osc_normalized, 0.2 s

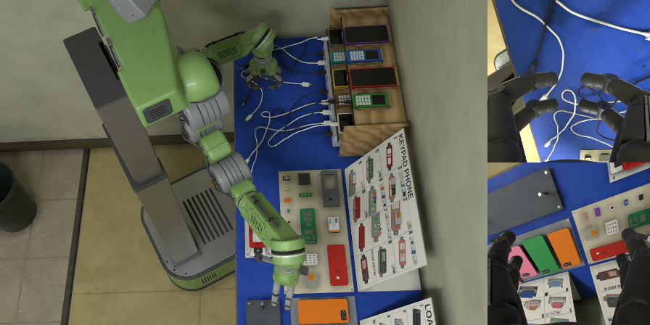R 98 -601 1006, 0 0 -100, 70 71 0, 126, tips 18 -74 147, 18 74 147, -18 74 147, -18 -74 147. L 393 79 888, 0 -1 -100, 87 -49 0, 24, tips 18 20 131, 18 -20 131, -18 -20 130, -18 20 130. Base. Camera -124 -968 2527, 17 44 -88, 88 -47 -6

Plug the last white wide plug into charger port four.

[0.002, -0.001, -0.001, 0.000, 0.000, 0.000, -1.00, 0.000, 0.000, 0.000, 0.000, 0.000, 0.000, 0.000, 0.000, 0.000, 0.000, 0.000, 0.000, 0.121, 0.045, 0.125, 0.010, -0.008, 0.464, 0.62, 0.000, 0.000, 0.000, 0.000, 0.000, 0.000, 0.000, 0.000, 0.000, 0.000, 0.000, 0.000, 0.000, 0.000, 0.000]
